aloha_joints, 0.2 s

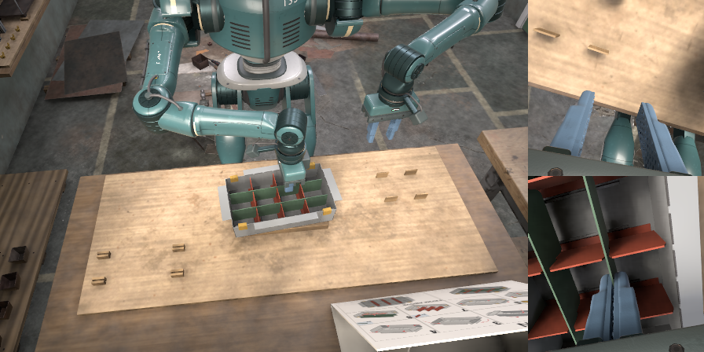R joints 79 10 -85 87 -102 92 -20, 444 24 79, 0 0 -100, -99 -10 0, 0. L joints 113 63 -110 122 -81 85 -118, 377 258 166, 0 0 -100, 10 -99 0, 40. Torso joints 365. Base. Camera 979 -67 833, -60 3 -80, 9 100 -2
[1.977, 1.102, -1.922, 2.129, -1.408, 1.490, -2.053, 0.37, 1.372, 0.170, -1.490, 1.511, -1.773, 1.605, -0.341, 0.00, 0.365, 0.000, 0.000, 0.000]

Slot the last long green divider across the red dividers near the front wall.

[1.978, 1.103, -1.921, 2.131, -1.407, 1.491, -2.051, 0.37, 1.370, 0.172, -1.493, 1.515, -1.776, 1.602, -0.339, 0.21, 0.364, 0.000, 0.000, 0.000]
